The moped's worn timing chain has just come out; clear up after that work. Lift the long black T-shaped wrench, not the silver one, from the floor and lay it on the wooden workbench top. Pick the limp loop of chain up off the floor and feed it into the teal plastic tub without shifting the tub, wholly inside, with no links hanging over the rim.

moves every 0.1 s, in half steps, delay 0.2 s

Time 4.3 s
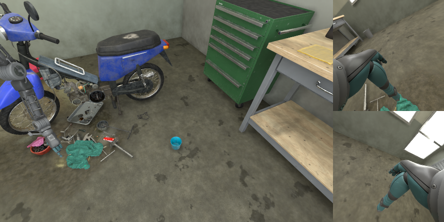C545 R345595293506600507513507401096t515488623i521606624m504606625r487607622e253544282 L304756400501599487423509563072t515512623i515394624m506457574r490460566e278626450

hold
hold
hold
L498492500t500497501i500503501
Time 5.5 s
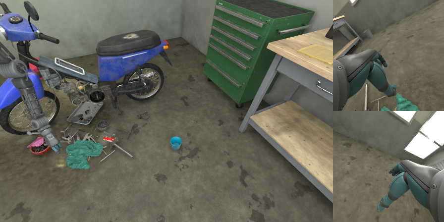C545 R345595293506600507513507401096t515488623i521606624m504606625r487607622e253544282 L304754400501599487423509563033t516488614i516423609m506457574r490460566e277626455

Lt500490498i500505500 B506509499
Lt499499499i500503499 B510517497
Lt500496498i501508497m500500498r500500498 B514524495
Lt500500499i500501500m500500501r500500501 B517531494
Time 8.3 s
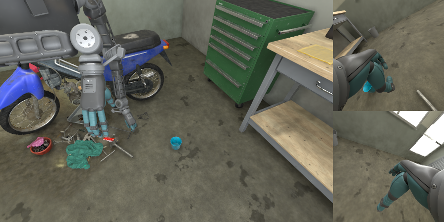C545 R452595336507600507499507400096t515488623i521606624m504606625r487607622e359544337 L427754448499599487433509573015t517474606i517432607m506457574r490460566e407626506

hold
hold
hold
hold
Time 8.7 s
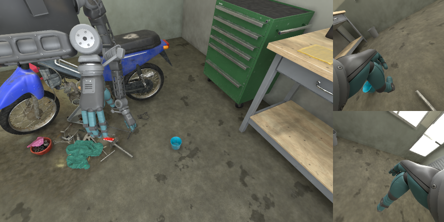C545 R451595335507600507499507400096t515488623i521606624m504606625r487607622e359544337 L426754447499599487433509573015t517474606i517432607m506457574r490460566e407626505

hold
hold
hold
hold
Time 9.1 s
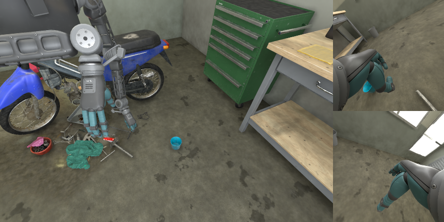C545 R451595335507600507499507400096t515488623i521606624m504606625r487607622e359544337 L426754447499599487433509573015t517474606i517432607m506457574r490460566e407626505

L498500500500500502500
L492500500500498504500
L486502499498496508500
L478504499495496512500
L470504499495494518500e494500504
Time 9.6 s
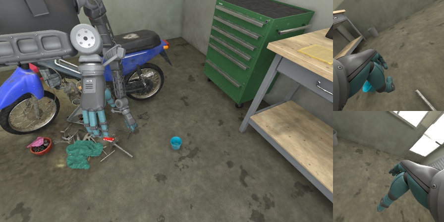C545 R452595335507600507499507400096t515488623i521606624m504606625r487607622e359544337 L425754447498599487432508573015t517474606i517432607m506457574r490460566e407626506

L464504500497492522500e488500507
L456504502497490526500e486500509
L450504504497488530500e490500508
L446504505496486534500e488500507
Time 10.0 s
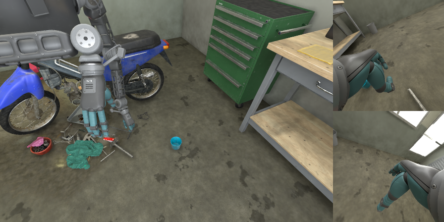C545 R452595335507600507499507400096t515488623i521606624m504606625r487607622e359544337 L419755447486598484428501569015t517474606i517432607m506457574r490460566e405626507

L443504509498482536500e488500509
L437504513502480538500e486500509
L435504515506478540500e485500511
L435504519508476542500e483498511
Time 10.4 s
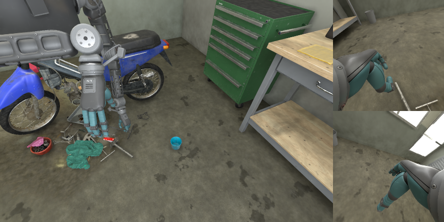C545 R452595335507600507499507400096t515488623i521606624m504606625r487607622e359544337 L407755448466592480422484561015t517474606i517432607m506457574r490460566e402626508

L435504523510472543500
L437504529516470543500
L436504533520468541500e479498513
L440504535524464539500e481498515
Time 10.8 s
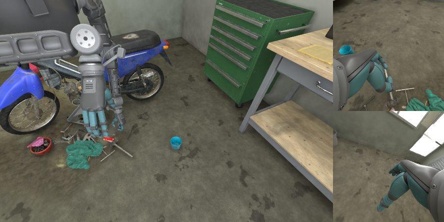C545 R452595335507600507499507400096t515488623i521606624m504606625r487607622e359544337 L393756452445580477421458545015t517474606i517432607m506457574r490460566e399625511

L446504541528462535500e481496515
L452504546531460532500e479496513
L454504550533458528500e479494513
L461504554537458522500e479496513
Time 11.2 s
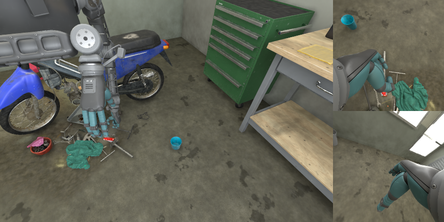C545 R451594335507600507499507400096t515488623i521606624m504606625r487607622e359544337 L381756460431568474428433517015t517474606i517432607m506457574r490460566e394625514

L467504556539456518500e479494515
L475504559541456512500e479494513
L479504563542456508500e479496513
L485502563542456502500e479494513
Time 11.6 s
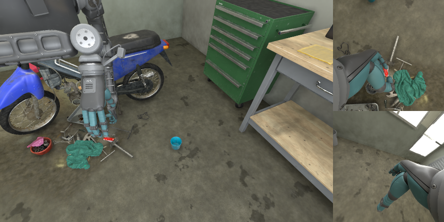C545 R451595335507600507499507400096t515488623i521606624m504606625r487607622e359544337 L373757470430565470439424478015t517474606i517432607m506457574r490460566e390623516

L491502564542456496500e479494511
L497500562540458492500e481494511
L501498560539460488500e481494511
L503494560535462486500e483494511
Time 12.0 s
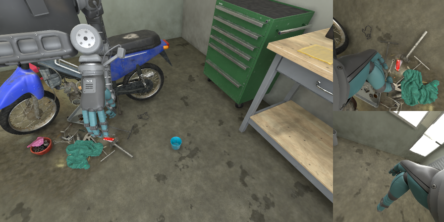C545 R451595336507600507499507400096t515488623i521606624m504606625r487607622e359544337 L371757483439573470452436440015t517474606i517432607m506457574r490460566e386622519

L505492558533464484500e484494509
L509492555531466481500e486494507
L512492549529470479500e486494505
L514490545525474479500e488496507
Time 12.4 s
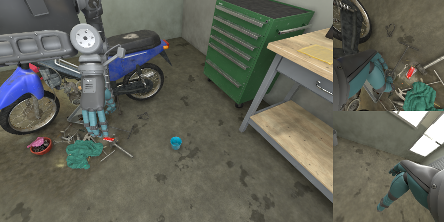C545 R451595336507600507499507400096t515488623i521606624m504606625r487607622e359544337 L372756495454585475465457417015t517474606i517432607m506457574r490460566e383621521

L512488541521476481500e490494508
L510488537519480481500e492496506
L511490531515484483500
L509492522511486486500
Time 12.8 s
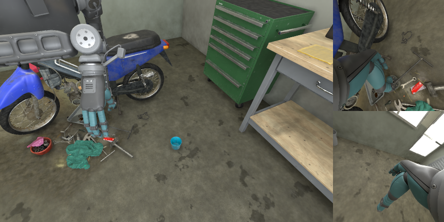C545 R451594335507600507499507400096t515488623i521606624m504606625r487607622e359544337 L375755505471594483477476406015t517474606i517432607m506457574r490460566e381620523

L507494516508490490500
L503496512506494494500
L502498504504496496500
L500498502
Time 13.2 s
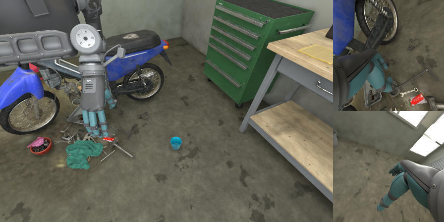C545 R451595336507600507499507400096t515488623i521606624m504606625r487607622e359544337 L378753509481597489483485403015t517474606i517432607m506457574r490460566e380620523

hold
hold
hold
hold
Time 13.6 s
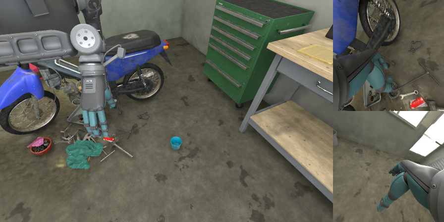C545 R451595335507600507499507400096t515488623i521606624m504606625r487607622e359544337 L378753510482598489484487402015t517474606i517432607m506457574r490460566e380620523

R500504500 L500504498
R500510500e500510500 L500512500e502510500
R500520500e500520500 L500520500e502520502
R500528500e500530500 L500528500e502530506
R500536500e500538500 L500536500e500536504
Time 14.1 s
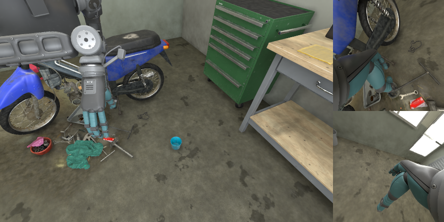C545 R452597335507600507499507400096t515488623i521606624m504606625r487607622e359546337 L378755510482598489484486402015t517474606i517432607m506457574r490460566e380622523

R500546500e500546500 L500546500e500544500
R500552500e500550500 L500552500e500548494
R500558500e500552500 L498558500e503552484
R500554500e500548500 L500554500e502548490
